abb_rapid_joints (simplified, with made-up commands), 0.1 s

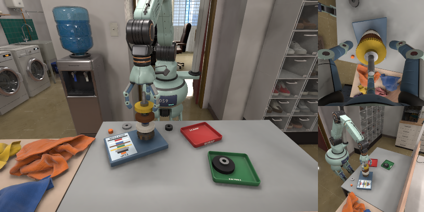R joints 13 20 97 3 55 -2, 477 -111 196, 0 0 -100, 98 -22 0, 94, tips 0 -55 147, 48 28 147, -48 27 147. Torso joints 262. Base. Camera 1043 -61 480, -89 1 -46, 1 100 0
MoveAbsJ [13.1,20.4,96.6,2.5,54.6,-1.6], v10, fine, tool0;
g_MoveTo 93.9;
Set_thumb [0.0,-54.6,146.5];
Set_index [47.9,27.8,146.8];
Set_middle [-47.7,27.1,146.6];
Set_torso [262.0];
Set_base [0.0,0.0,0.0];

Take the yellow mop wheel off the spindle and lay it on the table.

MoveAbsJ [13.1,20.8,97.0,2.5,53.7,-1.6], v50, fine, tool0;
g_MoveTo 88.2;
Set_thumb [0.0,-55.6,146.5];
Set_index [43.8,25.3,146.8];
Set_middle [-43.6,25.1,146.6];
Set_base [-0.1,-0.1,0.0];
